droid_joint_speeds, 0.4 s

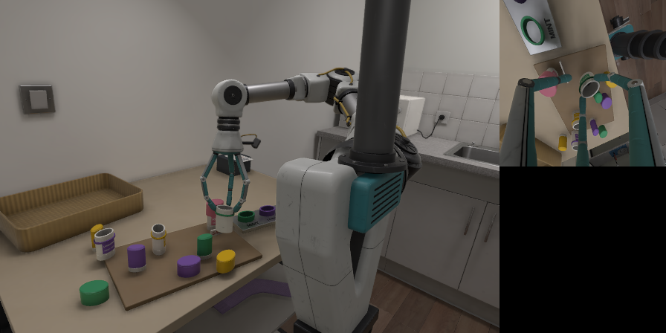R joints 124 49 -113 115 -64 80 116, 404 -118 124, -13 11 -99, -55 82 16, 52, tips 0 -32 199, 28 16 199, -28 16 200. Torso joints 284. Camera -140 418 497, 62 -71 -32, -74 -67 6

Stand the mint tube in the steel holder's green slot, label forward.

[-0.06, -0.04, 0.10, -0.08, -0.04, 0.22, -1.02, 0.72, 0.000, 0.000, 0.000, 0.000, 0.000, 0.000, 0.000, 0.000, 0.000, -0.001]
